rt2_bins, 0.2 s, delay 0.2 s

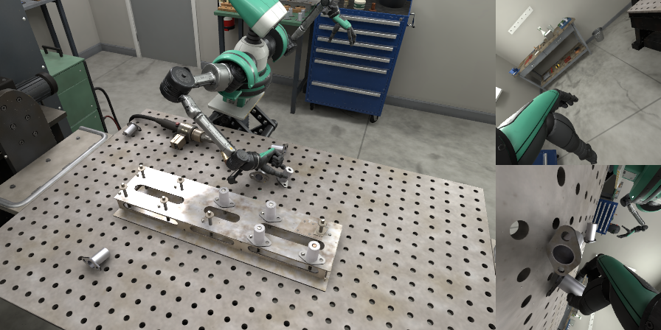R 373 -438 51, 86 20 -46, -27 96 -10, 17, tips 18 24 124, 16 67 126, 6 45 63, -10 43 56, -22 42 51. L 367 469 226, 0 0 -100, -100 0 0, 96, tips 15 12 123, 21 -106 124, 4 -106 125, -13 -107 122, -28 -104 102. Base. Camera 632 -1403 916, -30 70 -64, 92 39 0

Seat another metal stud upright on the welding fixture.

0 128 128 128 128 128 128 192 128 125 128 128 132 128 128 127 130 128 127 129 128 128 128 128 128 128 128 128 128 0 128 128 128 128 128 128 128 128 128 128 128 128 128 128 128 128 128 128
